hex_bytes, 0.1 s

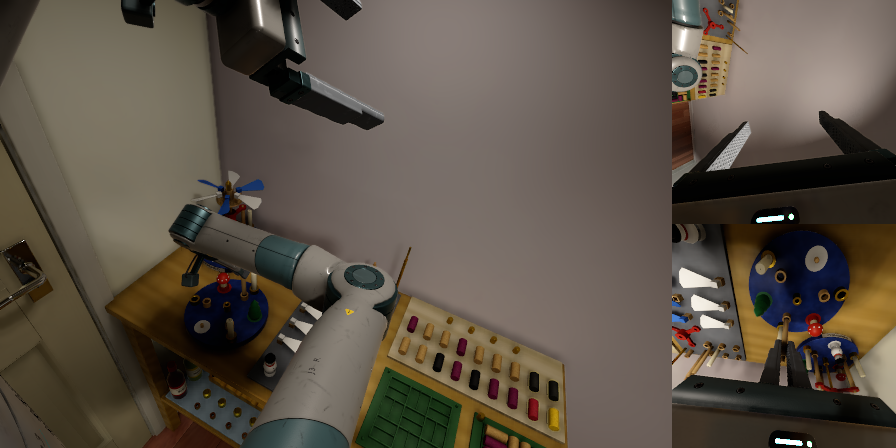R -152 679 610, 20 88 42, -90 0 44, 11. L 38 106 416, 69 44 58, -24 -61 75, 128. Base. Camera 1610, 8 63 77, 99 -12 0

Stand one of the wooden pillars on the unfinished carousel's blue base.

8117FE814800800800FFF800800800800800800000800800800
